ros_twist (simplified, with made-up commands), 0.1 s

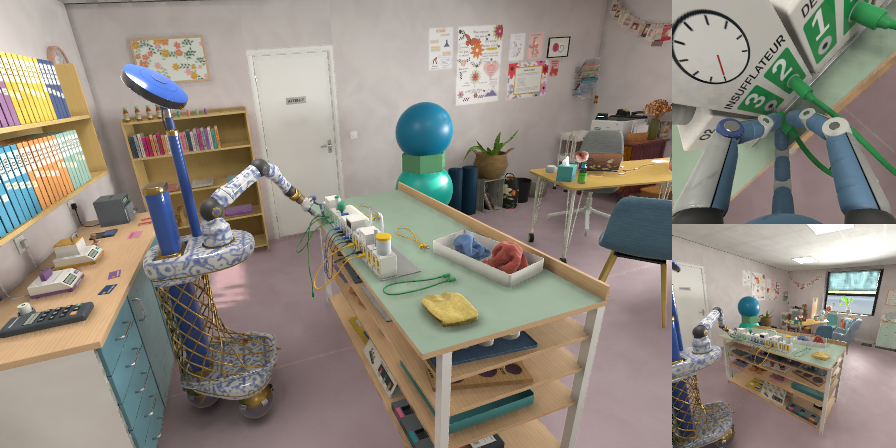R 650 346 910, 71 -10 -70, -69 -26 -67, 10, tips 0 -11 144, 13 5 145, -13 5 145. Base. Camera 297 -1755 1660, 19 91 -36, 97 -24 -8

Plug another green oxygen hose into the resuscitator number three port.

twist: {linear: {x: 0.026, y: 0.004, z: 0.002}, angular: {x: -0.02, y: -0.03, z: 0.00}}
gripper: {position: 0.000}
thumb: {thumb_x: 0.000, thumb_y: 0.000, thumb_z: 0.000}
index: {index_x: 0.000, index_y: 0.000, index_z: 0.000}
middle: {middle_x: 0.000, middle_y: 0.000, middle_z: 0.000}
cmd_vel: {linear: {x: 0.000, y: 0.000}, angular: {z: 0.00}}
